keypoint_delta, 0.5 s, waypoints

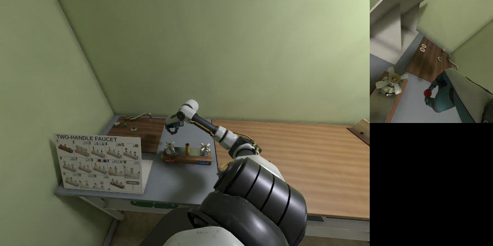R -80 559 536, 0 100 1, -96 -1 28, 7, tips 15 32 124, 15 62 125, 7 45 63, -10 43 56, -22 42 51. Base. Head -48 42. Camera 689, 0 67 74, 100 0 0

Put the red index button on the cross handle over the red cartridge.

R498502502494499501506499498t501510497i502490497m500500500r500500500l500500500 B476502456 E501500
